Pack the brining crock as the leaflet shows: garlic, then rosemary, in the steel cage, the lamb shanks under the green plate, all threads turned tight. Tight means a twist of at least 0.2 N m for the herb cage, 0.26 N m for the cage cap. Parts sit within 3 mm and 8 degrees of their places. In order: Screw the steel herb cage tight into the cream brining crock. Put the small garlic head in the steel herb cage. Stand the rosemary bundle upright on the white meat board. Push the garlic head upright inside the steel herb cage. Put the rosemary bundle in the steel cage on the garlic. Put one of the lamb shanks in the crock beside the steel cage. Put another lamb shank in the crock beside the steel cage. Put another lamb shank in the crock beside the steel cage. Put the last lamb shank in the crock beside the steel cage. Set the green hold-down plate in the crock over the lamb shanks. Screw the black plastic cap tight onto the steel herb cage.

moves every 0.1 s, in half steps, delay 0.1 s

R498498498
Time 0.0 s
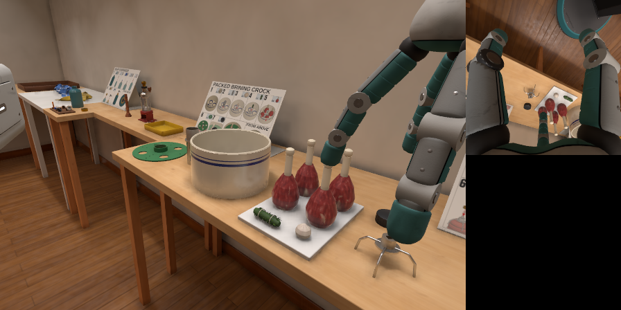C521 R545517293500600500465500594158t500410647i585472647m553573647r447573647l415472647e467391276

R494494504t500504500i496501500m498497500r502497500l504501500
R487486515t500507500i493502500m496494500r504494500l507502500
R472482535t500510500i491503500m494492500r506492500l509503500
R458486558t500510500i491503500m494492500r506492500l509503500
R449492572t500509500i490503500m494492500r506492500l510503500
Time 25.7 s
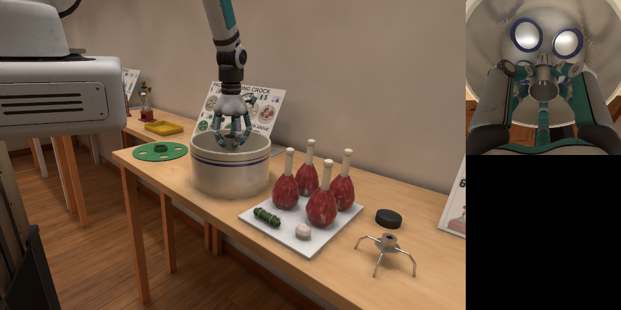C521 R502563452500600500483500401045t500469646i530491647m518525646r483524647l471492646e472417401

R500498498500406500500r498502500
R500498496500394500500t500499500
R498498496500392500500m501501500r498502500
R498498496500392500500t500499500l499499500
R498498496500392500500i501500501m501501501
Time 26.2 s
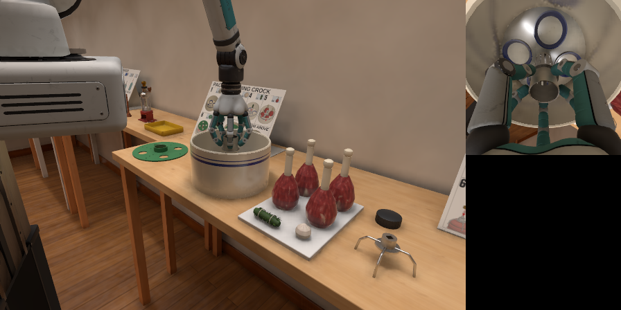C521 R503563452500600500558500418050t500467646i532489646m520527646r481527647l468491646e472417401

R500498498500392500500
R500498498500392500500
R500498498500392500500
R498498496500392500500
R498498496500392500500
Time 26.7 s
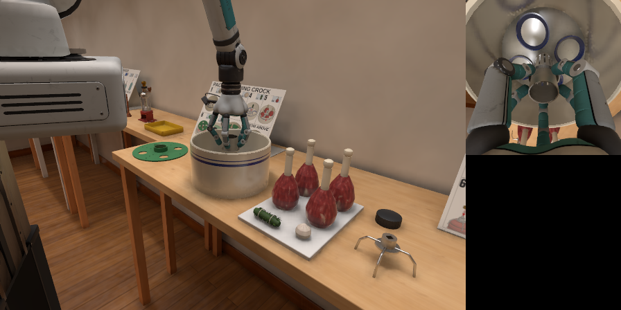C521 R503563452500600500600500505053t500466646i533489647m521528647r480528647l468490646e472417401

R498498498500390500500
R500496498500390500500
R500498498500392500500
R500498496500392500500
R498498496500392500500
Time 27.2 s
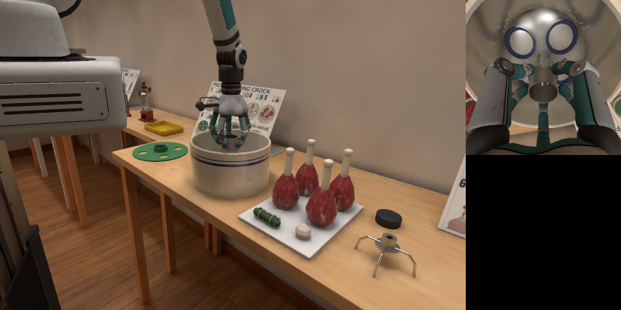C521 R503563452500600500540500592053t500466646i533489647m521528647r480528647l468490646e472417401

R498498498500392500500
R498498498500392500500
R500498498500392500500
R500498496500392500500
R498498496500392500500
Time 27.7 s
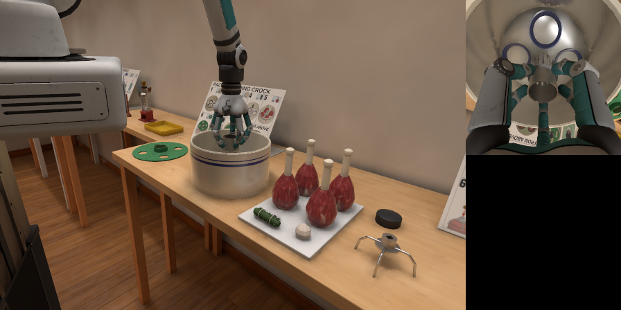C521 R503563452500600500444500583053t500466646i533489647m521528647r480528647l468490646e472417401

R498498498500392500500
R498496498500392500500
R500498498500392498500
R500498496500392500500
R498498496500392500500
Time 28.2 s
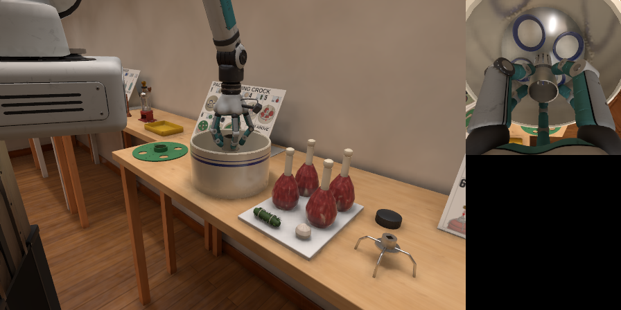C521 R503563452500600500400500497053t500466646i533489647m521528647r480528647l468490646e472417401

R498498498502392500500
R498498498502398500500
R500498496500436500500
hold
R500498498500496500500
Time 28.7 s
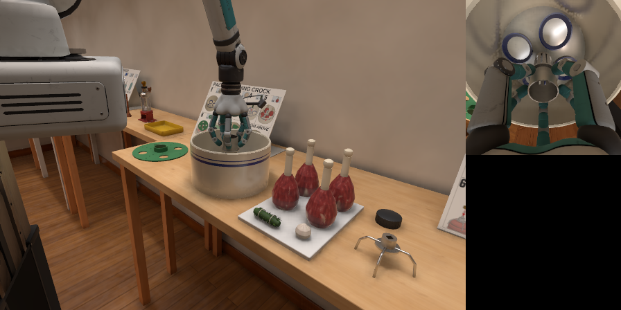C521 R502563452500600500431500428053t500466646i533489647m521528647r480528647l468490646e472417401

hold
hold
R498496496500504500500t500500501i498501500m499499500r501498500l501500501
R498496496500506500500t500504501i495502500m497496500r503496500l504501501
R498498498500508500500i495502500r503496500l504501500
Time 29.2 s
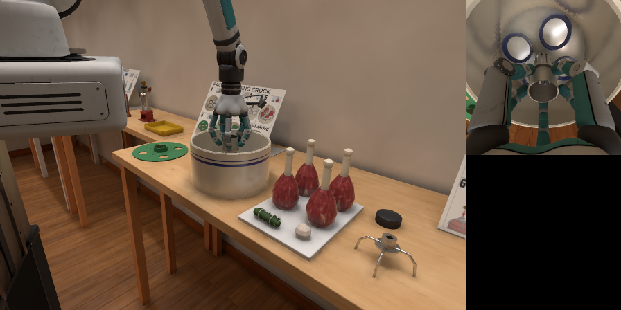C521 R503563452500600500431500427052t500466647i532490647m520527647r480527647l468490647e472417401

R498498498500516500500t500506500i494502500m497496500r503496500l506502500
R500498498500550500500t500506500i499500500m497496500r503496500l505501500
R498498496500586500500t500505497i492503496m496495497r504495497l507502497
R498498496500602500500t500509495i485505492m491489493r508489493l513504493
R498498496500604500500t500513493i480507490m488485490r510485491l518505490
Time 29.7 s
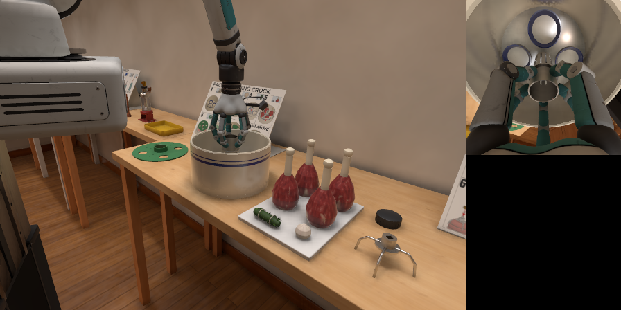C521 R503563452500600500406500466043t500470647i528490647m518523647r483523647l472491647e472417401

R498498496500606498500i482507491m489486492r510486492
R498496496500606498500l517505492
R498496496500606500500m491486493
R498496496502606500500
R498496496500606500500
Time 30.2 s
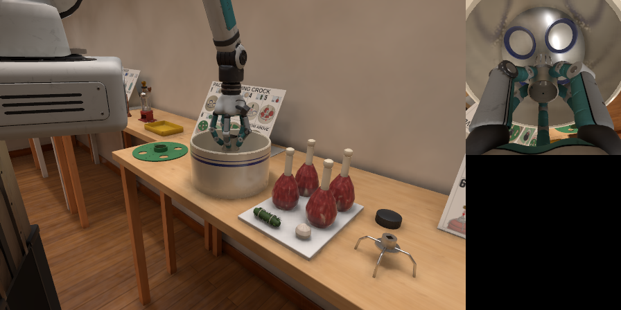C521 R503563452500600500419500559041t500471646i527490646m517523646r483522646l473491646e472417401

R498496496500606500500
R498496496500606500500
R498496496500606500500
R498496496500606500500i483508492
R498496496500606500500
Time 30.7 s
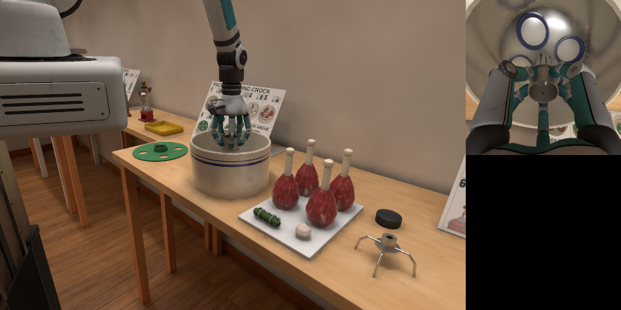C521 R503563452500600500504500600041t500471646i527491646m517523646r483523646l473492646e472417401

R496496496500606500500
R496496496500606500500
R496496496500606500500
R496496496500606500500
R498496496500606500500t500511495m491485492r511486492l518504492
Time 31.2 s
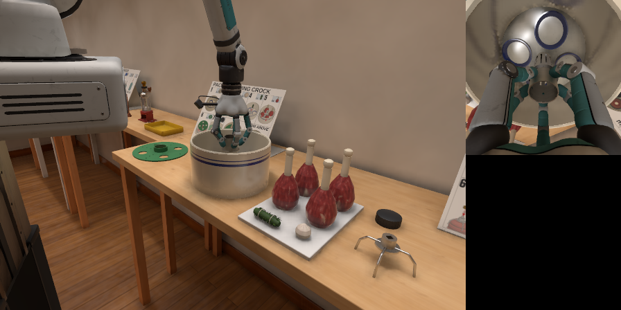C521 R503563452500600500586500552041t500472646i527491646m517524646r483523646l473492646e472417401

R498496496500606500500
R496496496500606500500
R496496498502606500500
R498496498502606500500
R498496498500606500500
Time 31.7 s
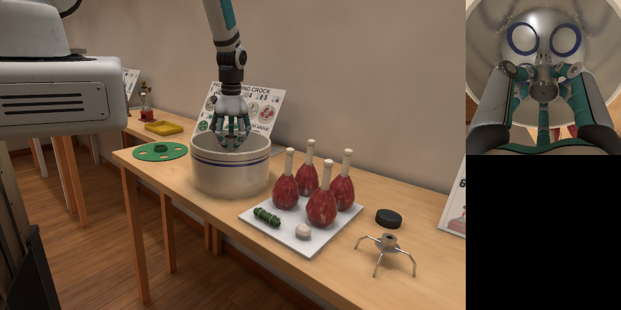C521 R503563452500600500594500467041t500472646i528491646m517524646r484523646l473492646e472417401

R498496498500606500500
R498496498500606500500
R498496498500606500500
R498496498502606500500
R498496496502604500500
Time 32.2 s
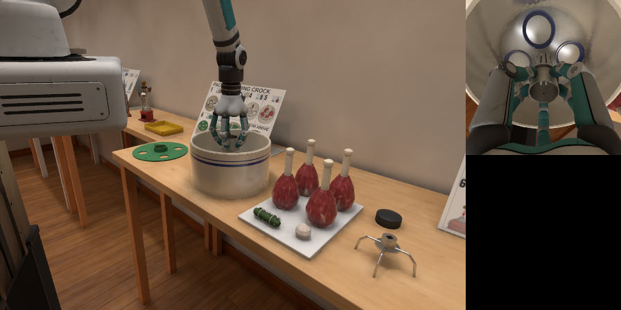C521 R503563452500600500515500401041t500471646i528491646m517523646r484523646l474492646e472417401

R498496496500578500500
R498496498500536500500
Ri483509492m490485492r509487493l517504492
hold
Ri484508492m491485492l516504492
Rt500505498i492504497m495493497r504494497l508502497
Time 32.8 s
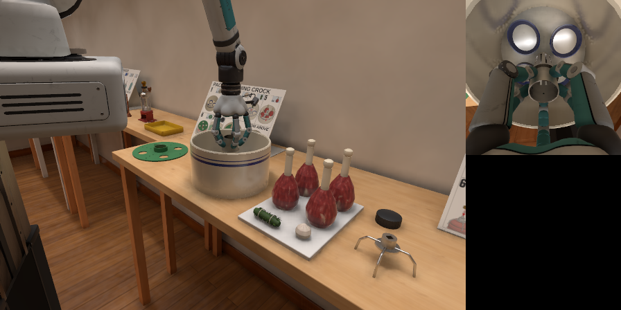C521 R503563452501600500470500404041t500471646i528491647m517523646r484523646l474492646e472417401

R500496496500498500500t500499500i499500500m499500500r501500500l500500501
R500496496500494500500i501500500m500501500r500501500l499500500
R498498498500492500500m501500500r500501500
R498498498500484500500t500500499i501500500m501500500l500500499
R500498496500472500500t500499500m501501500r499501500l499500500
R500498496502448500500t500497500i502498500m502502500r498502500l497499500
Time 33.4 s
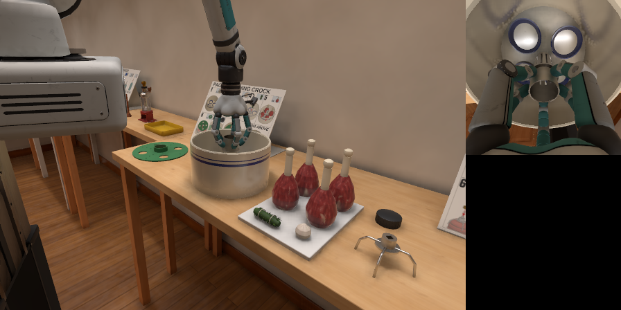C521 R502563452501600500477500403045t500469646i530491647m518525647r483524646l472491646e472417401

R498498496500420502500t500497500i502499499m502502499r499502499
R498498498500402500500r499502500l497499500
R500498498500398500500m500501500r499502500
R500498498500396500500i501500500
R500498496500396500500t500500501m500501501r499501501
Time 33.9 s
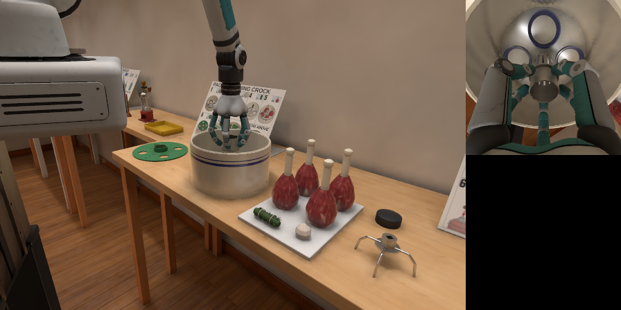C521 R502563452500600500539500408051t500466646i532490646m520527646r481526646l469490647e472417401

R498498496500396500500l499500500
R498496498500396500500
R498496498500396500500
R500498498500396500500
R500498496500398500500
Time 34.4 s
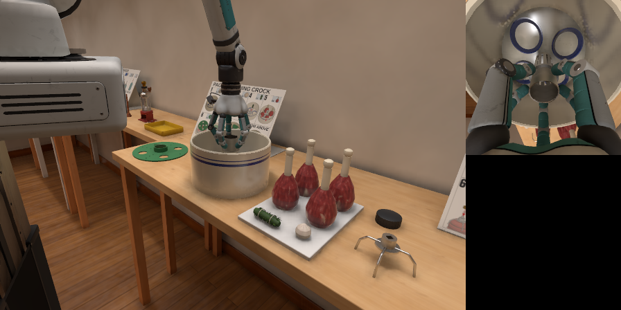C521 R503563452501600500598499480053t500466647i532490646m520528647r480528647l467490647e472417401

R500498498500398500500
R498498498500404500500
R498498498500438500500
hold
hold
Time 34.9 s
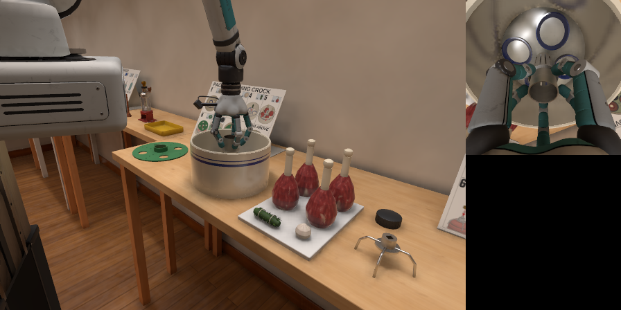C521 R503563452500600500574499567053t500466647i532490646m520528647r480528647l467490647e472417401

R500498496500500500500
hold
hold
R498498498500502500500t500503500i499500501m499498500r501498500l502500500
R498496498500506500500t500506500i496501501m497495500r503495500l505501500
R498496498500508500500i492502500l508502500
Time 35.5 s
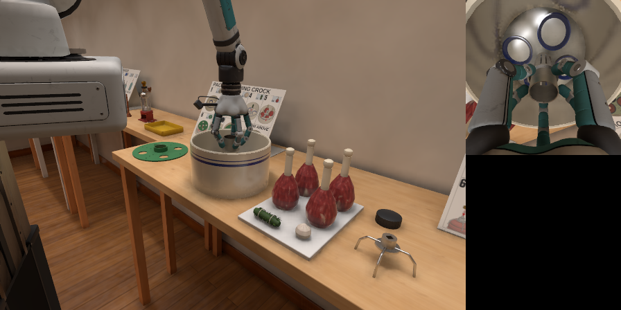C521 R503563452500600500574500568052t500467647i533490646m520528647r480528647l467490647e472417401

R500498498500514500500t500506500i494502500m496495500r503495500l505502500
R500498498500534500500t500501499i494502499m498498499r501499499l500500499
R500498498500554500500t500506498i493503497m495494497r504493497l507502497
R500498498500564500500t500514493i482506491m488485491r511483491l519506491
R500498498502564500500t500520490i475509485m483478485r516476485l528508485
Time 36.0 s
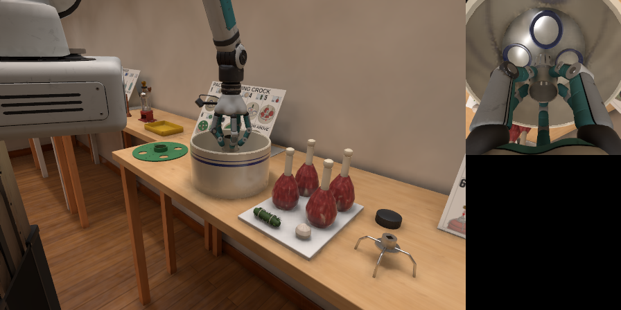C521 R503563452500600500591500542043t500471647i527491647m518523647r483525647l471491647e472417401

R500498496502552500500t500522488i472510483m482476483r518474482l530509483
R498496496500538500500
R498496498500530500500
R500496498500528500500m481477483r516474483
R500496498500528500500
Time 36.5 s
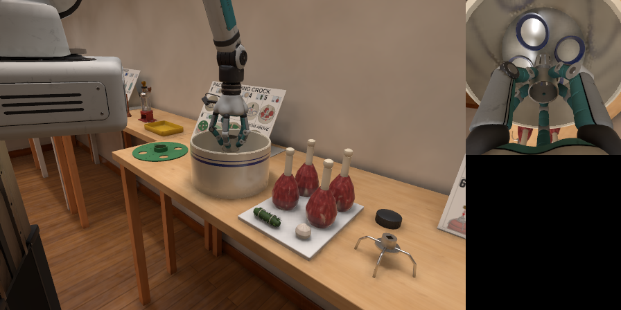C521 R503563452500600500600500502040t500473646i526491646m518522646r484524646l473492646e472417401

R500496498500528500500
R500496496502528500500
R498496496502530500500
R498496496500530500500
R498496496500528500500
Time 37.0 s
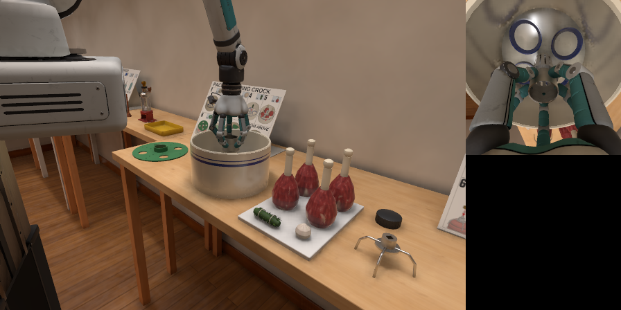C521 R503563452500600500597500478040t500473646i526491646m517522646r484524646l473492646e472417401

R498496496500528500500m481478484r515473483l529508484
R498496496500530500500
R498496496500530500500
R498496496500528500500
R498496496500528500500
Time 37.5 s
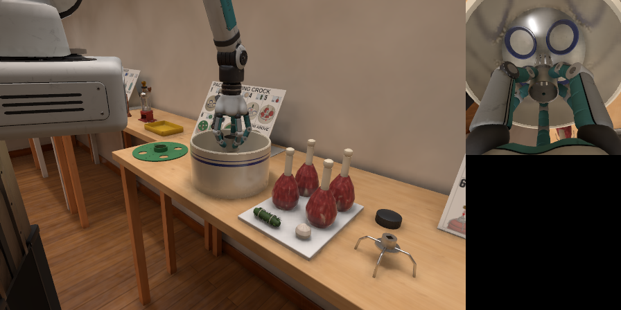C521 R503563452500600500587500450040t500473646i526491646m517522646r484524646l473491646e472417401

R498496496500530500500
R498496496500530500500
R498496496500530500500i473511483m480478484r514472483l529507484
R498496496500530500500
R498496496500528498500
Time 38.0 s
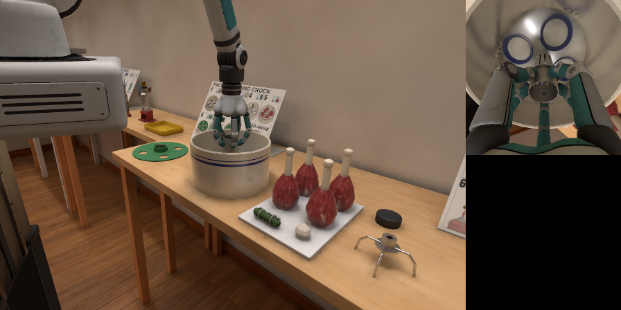C521 R503563452500600500572500431040t500473646i526490646m518522646r485524646l473492646e472417401

R498496496500522498500i473513483m478479484r513472483l529506484
R498496496500516500500
R498496496500512500500
R498496496502512500500t500521489m478479483r512471483
R498496496502512500500
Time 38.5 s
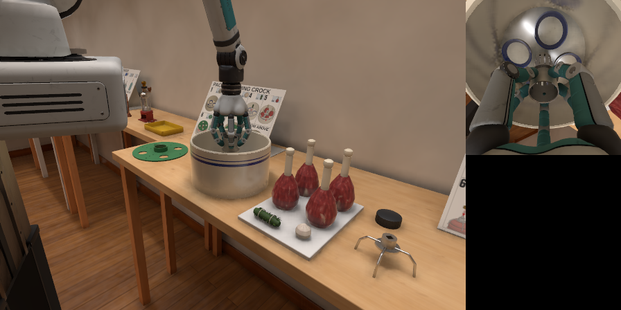C521 R503563452500600500559500419040t500473646i526491646m518522646r485524646l473492646e472417401

R498496496500512500500
R498496496500512500500i473514483m477480483r511470483l529504484
R498496496500512500500
R500496496500514500500i474516482m475481483r510469482l530503483
R498496498500514500500
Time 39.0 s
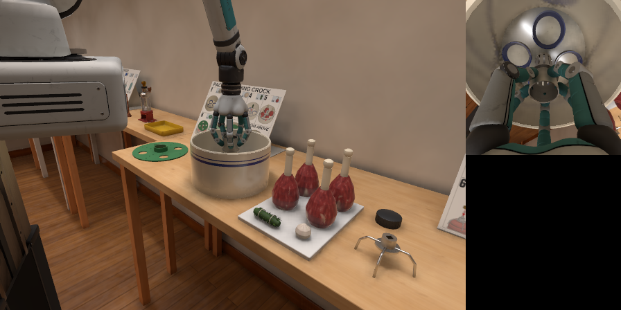C521 R503563452500600500552500415040t500473646i525489646m519521646r486525646l473493646e472417401

R498498496500498500500r508468482l530501483
Ri475518483m474482483l531500483
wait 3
Rt500513494i484511491m484488491r509481491l519502491
Rt500502499i497502499m497498499r501496499l504500499
Rt500499500i501500500m500501500r499500500l500499500
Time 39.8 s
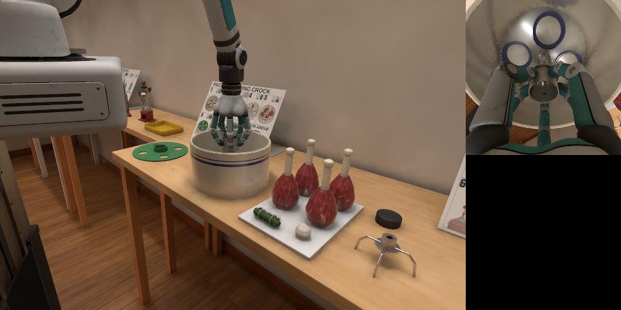C521 R503563452500600500554500416041t500472646i526489646m519521646r486525647l473493646e472417401

Rr499500500l500499500
Rt500500499m499501500r499500500l500499500
R500498498t500499500i500501500r499500500l499499500
Rt500496499i503500499m501503499r497502499l496499499
Rt500492500i508499499m503508499r493505499l492497499
Rt500492500i510499499m503509499r492506499l492497500
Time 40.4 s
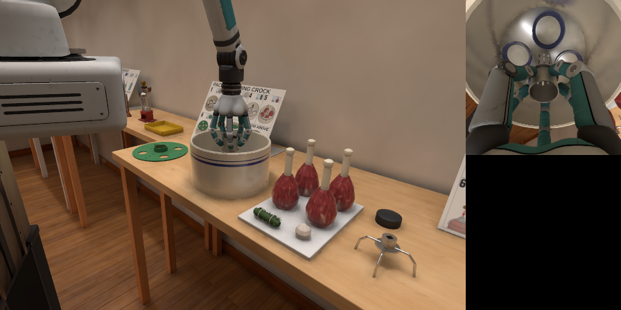C521 R503563452500600500552500415047t500469646i528488647m521523647r484527647l470492646e472417401

Ri507500501m502506501r495504501l495497501
Ri503500501r498501501
hold
Rm499500500
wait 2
R498478496t500497501i503499500m501502500r498502500l497499500
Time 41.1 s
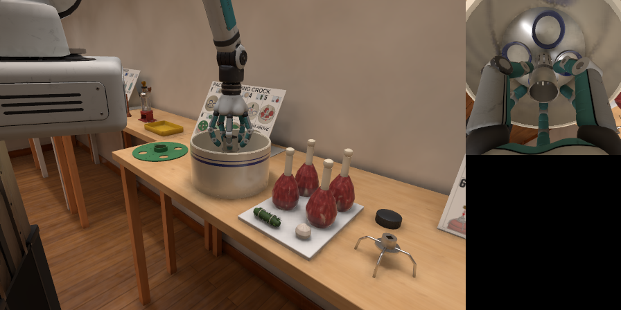C521 R503563452500600500552500415062t500461646i537488647m523531647r478532647l463488647e472417401

R498456494t500496501m502503500r497503500
R499444480502496498500t500497500i503499500l497499500
R500444462502490498500
R505456430504486498500
R512472401504484498500
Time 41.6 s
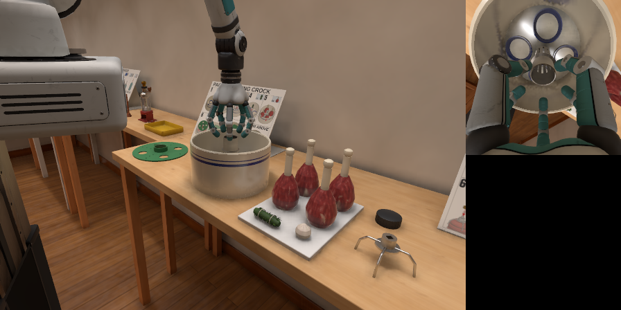C521 R503553448501600501555500417069t500458647i540487647m525534647r475534647l460487647e469409394

R517486389504484496500
R523494389504482496500
R529500391504482496500
R535502392504482498500
R541506394504482498500
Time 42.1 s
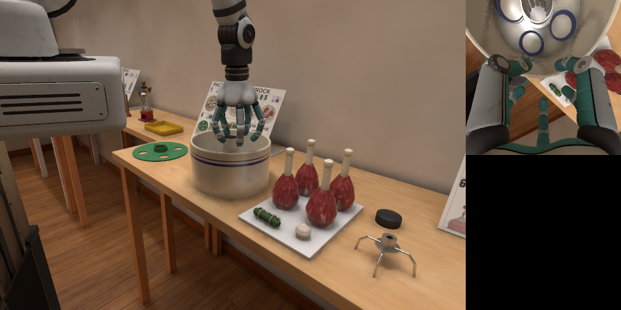C521 R507549423504600505567502425069t500458646i540487647m525534647r475535647l460487647e471399378

R550508398506482496500
R556512401506482496500
R560516405504482498500
R564524411504482498500
R568530417504482496500
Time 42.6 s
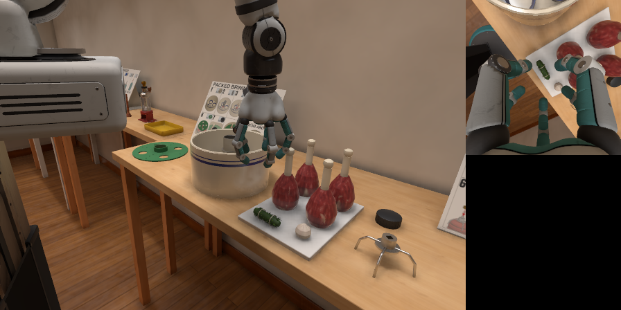C521 R522553394504599512579504439069t500458646i540487647m525534647r475535647l460487647e480399365

R569540423504482496500
R569550429506482498500
R560566443506482498500
R546574458504482498500
R525564475502486498500
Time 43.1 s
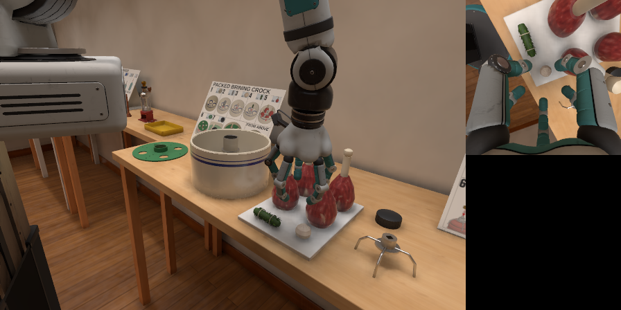C521 R541565375503598518588506452069t500458646i540487647m525534647r475535647l460487647e498410355

R510544490502492498500
R502522498
hold
R498498498500500498500
R498498498
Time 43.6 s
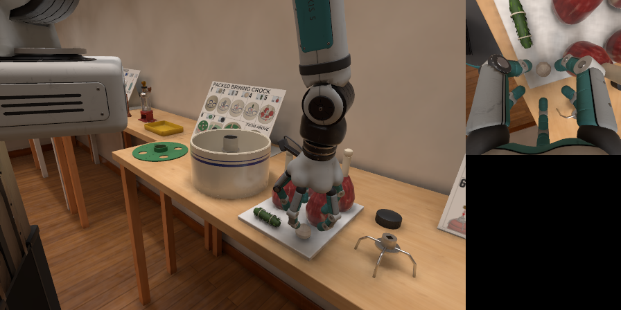C521 R544576372503598520591506459069t500458646i540487647m525534647r475535647l460487647e507419354

hold
R498502500t500501500i498501500m499498500r502498500l502501500
R498510502t500505500i495502500m497495500r504495500l505502500
R500522504t500508500i491503500m495493500r506492500l509503500
R500538506t500510500i490503500m493491500r506491500l510503500
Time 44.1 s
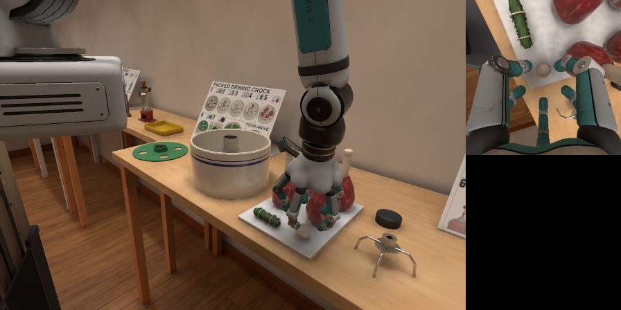C521 R544577372503598520591505459066t500459646i539487647m524533647r476533647l461488647e507420354

R500546508t500511500i489504500m493491500r507491500l511503500
R500540506t500511501i489504500m493490500r507490500l511504500
R500526504t500511500i489504499m493491499r504495499l511504499
R498518502t500505499i494502499m496495499r504495499l506502499
R500514502t500503499r502498499
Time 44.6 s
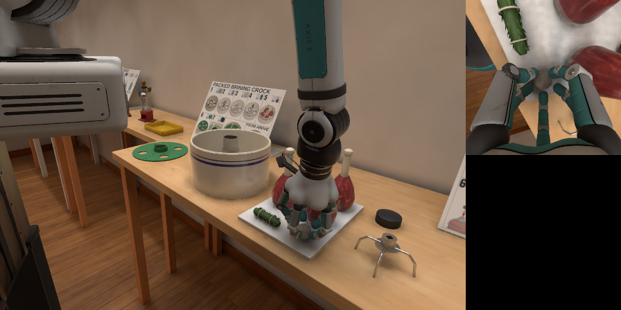C521 R545587374503598520591505459033t500476647i523493647m514520647r485520647l477493647e512428356

R500510500t500503499i495501498m497496498r504494498l505501498
Rt500507497i490503495m494492496r506491496l509503496
Rt500509496i487504494m492490494r507489494l511504495
hold
hold
R498486500502498500500r507491495
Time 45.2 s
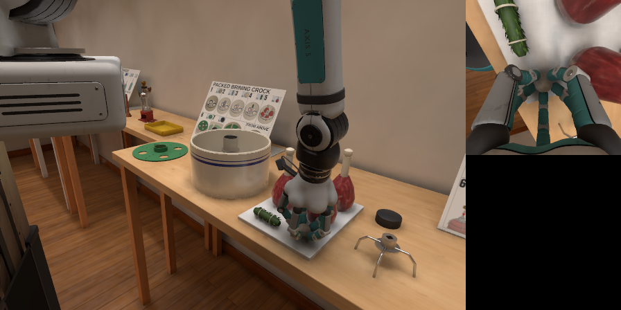C521 R545588375504598520591505459027t500479646i521493646m513517646r487518646l480493646e513430357

R498462500502492500500m493491495
R500430502500482500500t500507497i490503495m494492496r506492496l509504496
R496406502500472500500t500505498i492502496m496494497r505493497l507503497
R492394506500464500500i491502496m495493496r506493496
R488394511500462500500t500507497i490502495m494492495r507491495l509503496
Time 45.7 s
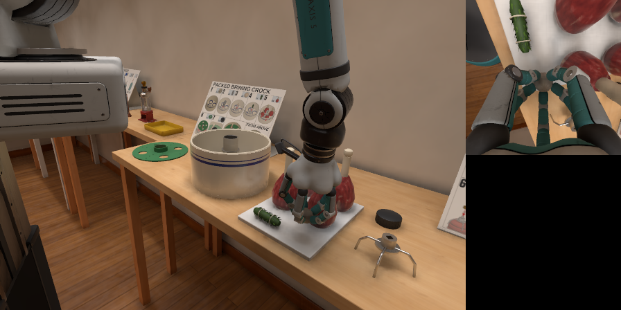C521 R545575376501598520595505471028t500479646i521494646m513517646r487518647l479493646e506419356

R487396521500462500500t500508496i489503494m494491494r507490494l510504494
R481400533500462502500i488503494m493490494l511504494
R472412549500462502500
R463428564500462500500
R455454578500462500500
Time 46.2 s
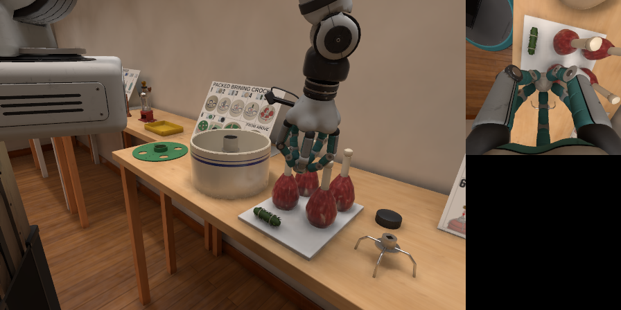C521 R540549383494598520600505506027t500479646i521493646m513517646r487518646l480493646e489403356

R450478588500464502500
R450492592500464502500
R448498592500462500500
R446500592502462500500t500507497i490502495m495492496r507492495l509503496
R446500590502464500500t500505498i492501496m496494497r505493496l507503497
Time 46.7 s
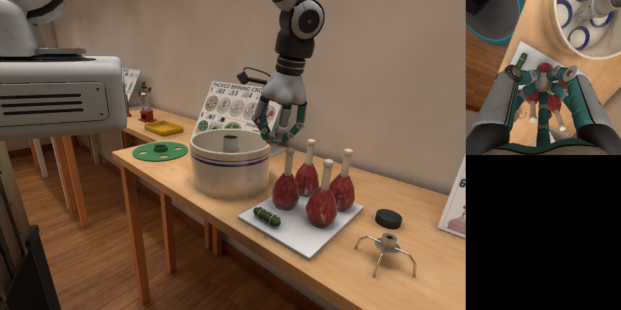C521 R527543407488598515592505539027t500479646i521493646m513517646r487518646l480493646e481400367

R448500590502464500500t500506497i490502495m495493496r506492495l508503496
R448502590502462500500t500507497i489503495m494492496r507491495l509503496
R448504592502462502500i490502496m495493496r506492495l508503496
R448506592502464502500i489503495m494492496r506491495l509503496
R450510588502464500500t500508496i488503494m493491495r507490494l511504495
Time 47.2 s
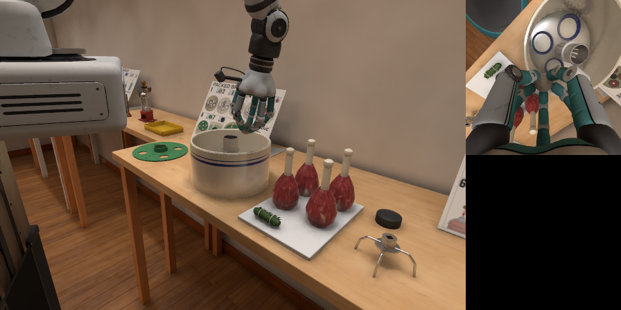C521 R513544432484598511573505569028t500478646i521493646m513517646r487518646l480493646e477404380

R453512580502466500500
R466516558502474500500t500507497i490503495m494493496r506492495l509503496
R479518533502484500500t500506497i491502496m495494496r505493496l507503496
R491512512502492500500
R496502502
